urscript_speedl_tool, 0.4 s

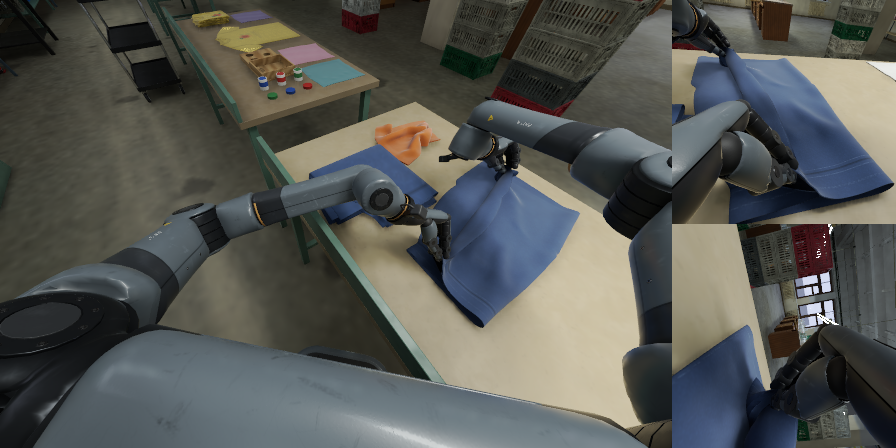R 502 453 527, 67 71 -21, 55 -29 78, 0, tips 16 37 124, 24 52 125, 6 52 126, -13 48 121. L 237 449 235, 37 73 -57, -80 -6 -59, 0, tips 15 -39 124, 24 -48 124, 6 -52 126, -13 -48 121. Base. Head 10 55. Camera 1303, 0 82 57, 100 0 0

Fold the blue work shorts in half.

speedl(in_tool([0.013, 0.003, -0.002, 0.00, -0.07, -0.02]), a=5) # right
rq_move(255) # right
set_thumb([0.000, 0.000, 0.000]) # right
set_index([0.000, 0.000, 0.000]) # right
set_middle([0.000, 0.000, 0.000]) # right
set_ring([0.000, 0.000, 0.000]) # right
speedl(in_tool([-0.006, -0.001, -0.001, 0.01, 0.04, -0.01]), a=5) # left
rq_move(255) # left
set_thumb([0.000, 0.000, 0.000]) # left
set_index([0.000, 0.000, 0.000]) # left
set_middle([0.000, 0.000, 0.000]) # left
set_ring([0.000, 0.000, 0.000]) # left
set_base([0.000, 0.000, 0.000])
set_head([0.00, 0.00])
